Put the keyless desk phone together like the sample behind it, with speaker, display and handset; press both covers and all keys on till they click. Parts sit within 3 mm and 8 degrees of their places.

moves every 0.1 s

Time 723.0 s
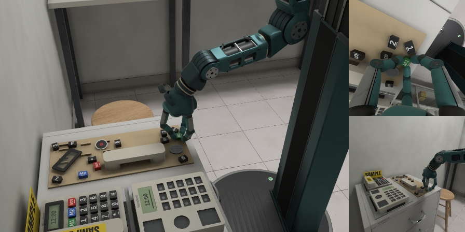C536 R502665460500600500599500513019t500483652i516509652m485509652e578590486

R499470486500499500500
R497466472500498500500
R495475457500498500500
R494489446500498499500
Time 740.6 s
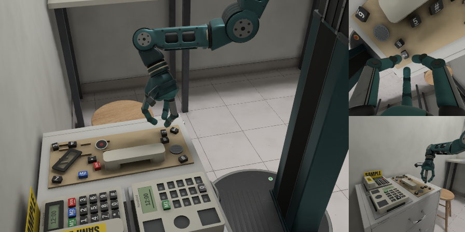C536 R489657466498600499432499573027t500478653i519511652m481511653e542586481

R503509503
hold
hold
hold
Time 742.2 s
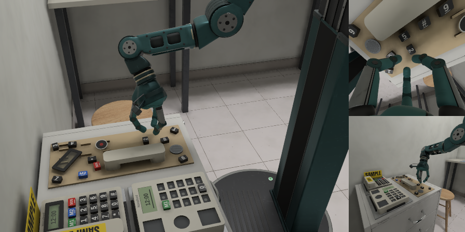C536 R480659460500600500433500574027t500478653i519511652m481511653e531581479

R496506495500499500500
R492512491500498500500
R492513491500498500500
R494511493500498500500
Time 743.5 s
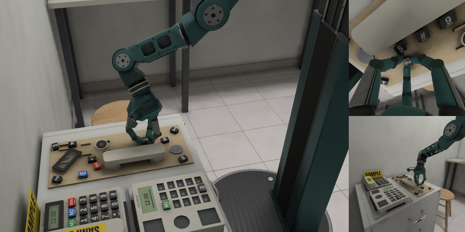C536 R477666456500600500431500572020t500482653i517510653m484509654e521575476

Rt500503498i496498498m505497497
Rt500506497i492496496m508495495
hold
hold
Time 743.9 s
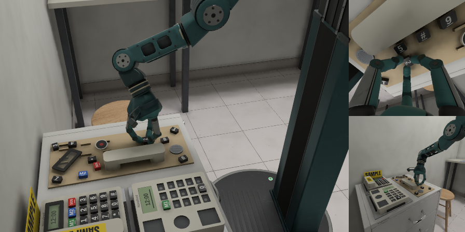C536 R477667456500600500431500572019t500483652i516509653m485508653e521576476

R500493500
R500485498
R503474492
R508467483
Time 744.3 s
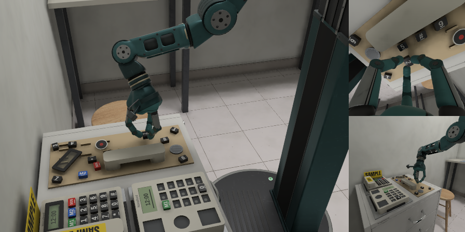C536 R477658454500600500431500572019t500483652i516509653m485508653e526579476

R513473468
R517484456
R519493450
R520498448
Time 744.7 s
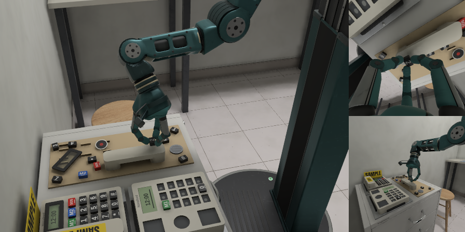C536 R485652434500600501431499572019t500483652i516509653m485508653e533581470

R520500448499500500500
R520500449
R520499448
R519500449
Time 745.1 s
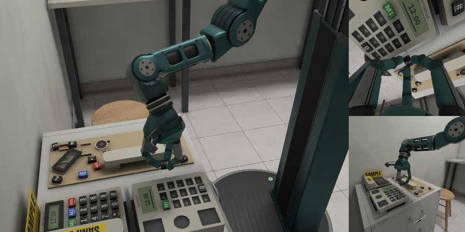C536 R493652411500600500431499572019t500483652i516509653m485508652e535580461

R518503453
R515505460m507497497
R509510475
R504513491
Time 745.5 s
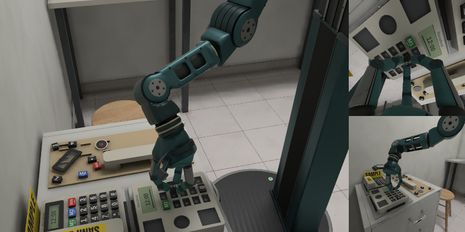C536 R498655397500600501431499572019t500483652i516509653m485508653e533576451

R501509499
hold
hold
hold
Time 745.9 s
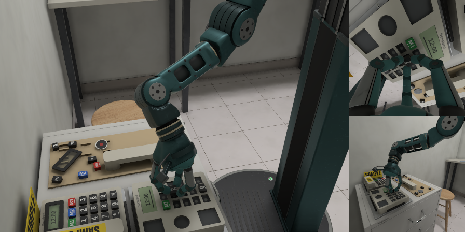C536 R498657397500600500431500572019t500483652i516509653m485508653e532575450

R500503501499500501500
R501505501
R501504501499500501500
R500503500t500504498i495496497m505498498
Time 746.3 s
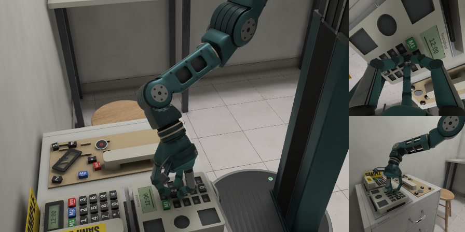C536 R498658397498600498431500572019t500483652i516509653m485508653e533576451

Rt500501499i498499499m502499499
Rt500499500i501500500m499500500
R500500500t500499500i501501500
Rt500498500i502501500m498501500
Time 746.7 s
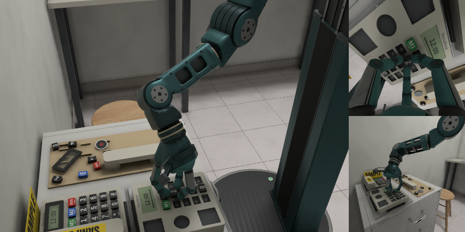C536 R498659397498600498431500572022t500481653i518510653m484509653e533576451

Rt500497500i502501500m498501500
Rt500498500m497501500
hold
hold
hold
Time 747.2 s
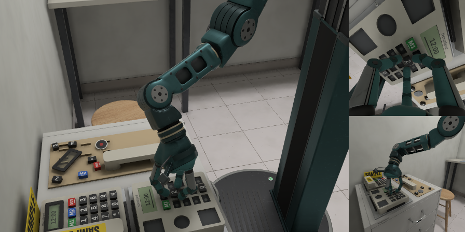C536 R498659397498600498431500572026t500479653i519511653m482510653e533576451

R500495500
R500491500t500503500i497498500m503498500
R499493500501500499500t500505500i495497500m505497500
R498498500502500498500t500505500i495497500
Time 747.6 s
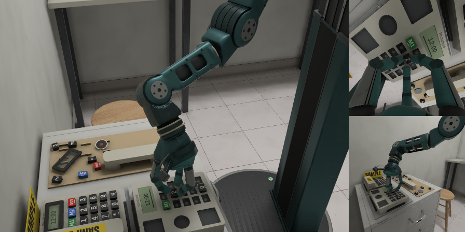C536 R498656397499600499431500572019t500482653i516509653m485509653e534576451

Rt500505500i495497500m505497500
Rt500505500i495497500m505497500
R500503500t500505500i495497500m505497500
R501504500t500505500i494497500m505497500
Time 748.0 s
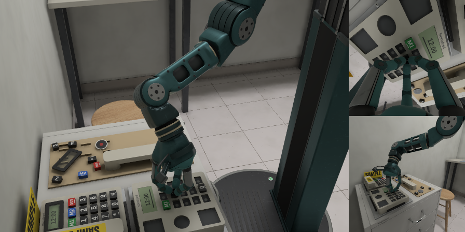C536 R498657397500600500431500572008t500488653i511506653m490506653e532575450

R500504500t500505500i494497500m505497500
R500505500t500505500i498499499m505497500
R500506500t500501499i496498498m502499499
R501507500t500504497i492495495m506497496
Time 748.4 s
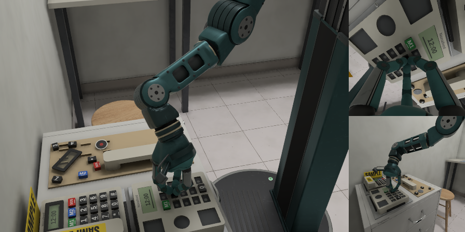C536 R498657397500600500431500572001t500492653i509505654m493504653e531574449

R501508500t500505496i490494494m507496495
R501507500
Rt500504498
hold
R502505500
R502498500t500500499i496498497m502499499
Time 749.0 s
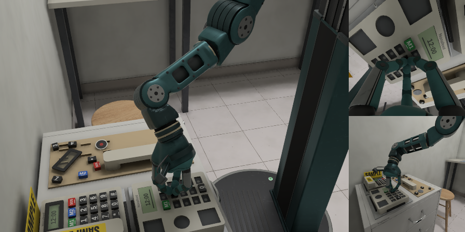C536 R497658397499600500431500572000t500492651i508505653m494503651e531574449

R502491502500501499500t500492501i504502499m493504501
R502484509500508499500t500487501i510506499m488507501
R503482518500517500500t500488501m489507501
R505488526500524500500
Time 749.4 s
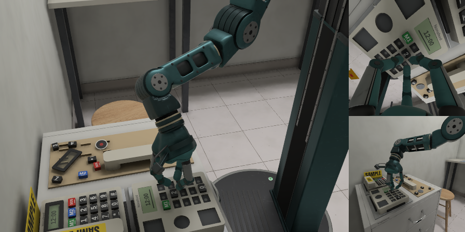C536 R498653399500600500438500578016t500482652i514508652m486508652e537580456

R505496531500528500500
R505500532500530500500
R505501532500531500500
R505501532501531500500
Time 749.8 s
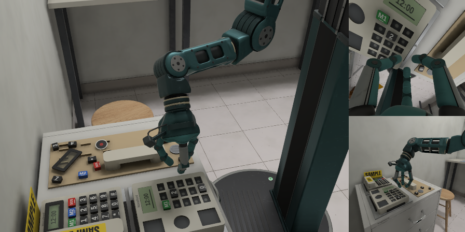C536 R501651412500600499476501597027t500478652i518511652m481511653e551588470

R505500531501531500500
R505500532500531501500
R505502531500530501500
R504510529500528500500
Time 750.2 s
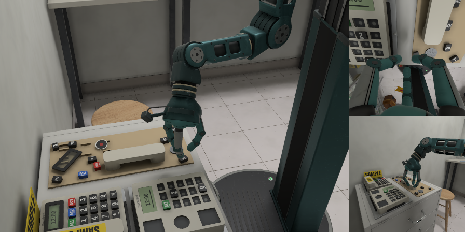C536 R503651428500600499529501596027t500478652i519511652m481511653e565590480

R504518525500524500500
R503520516501515500500
R501516506
R500509501500501500500
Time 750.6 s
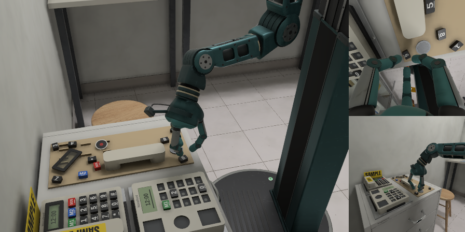C536 R505659436500600500551500586027t500478652i519511652m481511653e570590483

hold
hold
hold
R500509498
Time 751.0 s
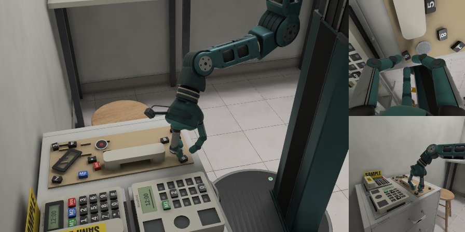C536 R505660435500600499551500586027t500478652i519511652m481511653e570590483

R499517497
R499517498
R500513499
hold
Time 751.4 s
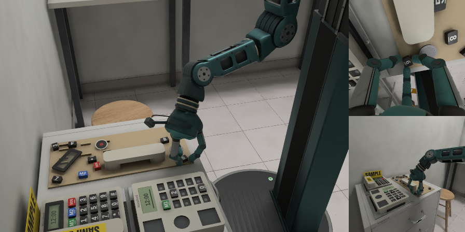C536 R504667435500600500551500586027t500478652i519511652m481511653e568590482

R500502500
hold
Rt500505500i496498500m505497500
hold
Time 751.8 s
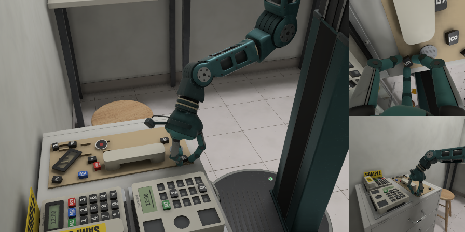C536 R504667435500600499551500586022t500481652i517510652m483510653e568590482

Rt500505500i496498500m505497499
R500500500t500501500i499499500m503498499
Rt500504498i495497497m506496497
hold
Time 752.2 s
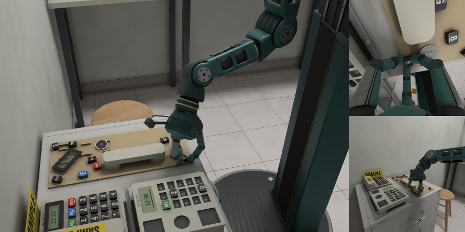C536 R504667435500600500551500586019t500482653i516509652m485509653e568590482

hold
hold
hold
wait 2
R500493500
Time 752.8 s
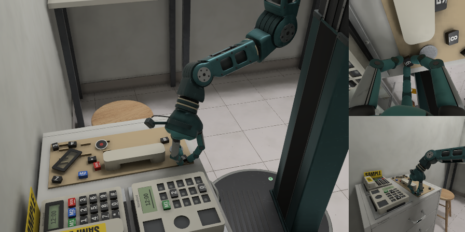C536 R504667435500600499551500586019t500482652i516509652m485509653e568590482

R500484499501499500500
R500474494501492500500
R499468487500484500500
R498474481500476500500
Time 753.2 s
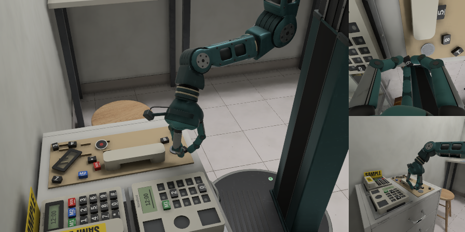C536 R504655431500600500535500594019t500482652i516509652m485509653e568590481

R498484478500471500500t500504498i495497498m506497497
R499493477500470499500t500505498i494496498m507496497
R499498476500470499500i494496497m507496496
R499500476500470499500
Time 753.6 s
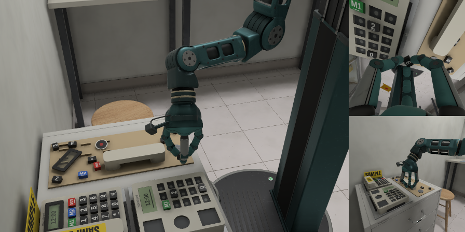C536 R503652420500600501490499599019t500482652i516509652m485509652e558589475

R499500477500470499500
R498500477499470499500
R498500477499471499500
R499502478500472500500
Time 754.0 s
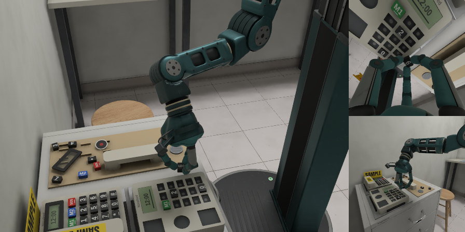C536 R502652410501600500447500585019t500482652i516509652m485509652e546586466

R499505480500475500500
R499510487500484500500t500503498i496497498m505498498
R499513495499494500500
R500509500
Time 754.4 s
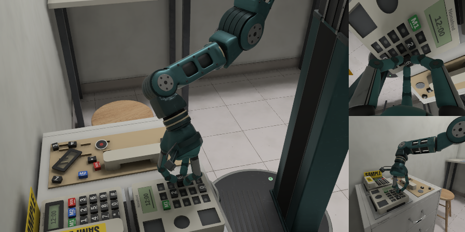C536 R502656405500600500431500573019t500482652i516509652m485509652e539581458

R500502501500500500500t500503499m505498498
hold
hold
R500502500500500501500
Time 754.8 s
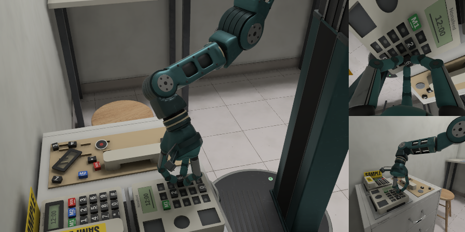C536 R502657406500600500431500573019t500482652i516509652m485509652e539581458

R501504500500500502500
R501504500
R500503500i497498499m504498499
Rt500501500i499499500m501499500
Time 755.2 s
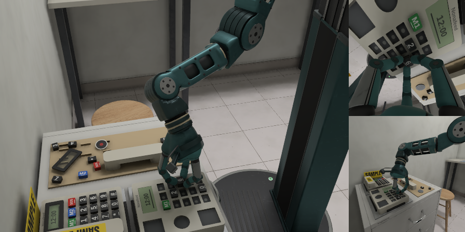C536 R502659406499600500431499572020t500482652i516509652m485509653e540582458

R500501500t500499500i501500500m499500500
Rt500498500i501501500
Rt500498500i502501500m498501500
Rt500498500m498501500
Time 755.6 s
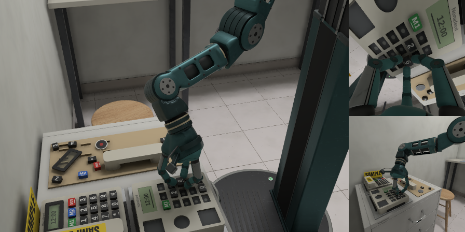C536 R502659406499600500431499572024t500480652i518510652m483510653e540582458

Rm498501500
hold
Rm499501500
Rt500499500
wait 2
R500495500
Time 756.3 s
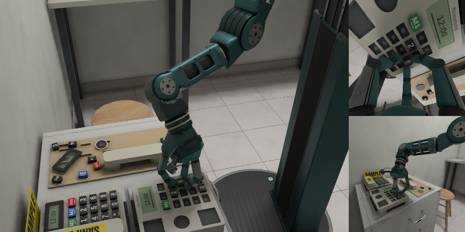C536 R502659406499600500431499573027t500478652i519511653m481511653e540582458

R500491500t500502500i497498500m503498500
R500493500t500505500i495497500m505497500
R499498500500501499500m505497500
Rt500505500i495497499m505497499
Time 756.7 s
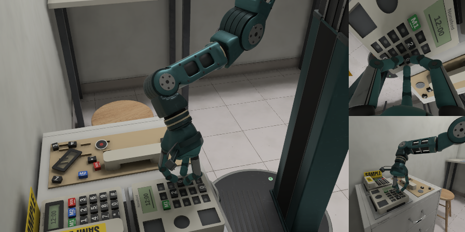C536 R502656406499600500432499573017t500482652i514508653m486508653e540582459

R498500500500500499500t500505500i495497499m505497499
R499500500t500504500i496498500m505497500
Rt500505500i497498500m504498500
R501502500t500505500i496498500m504498500
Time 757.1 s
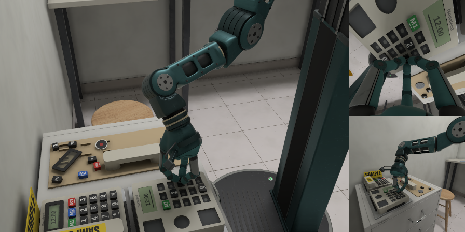C536 R502656406500600500432500573007t500488652i510506652m491505653e539581458

R500504500t500505500i496498500m505497500
R500505500t500505500i496498500
R499504500t500505500i496498500m504498500
R500506500t500504498i495497497m505497497
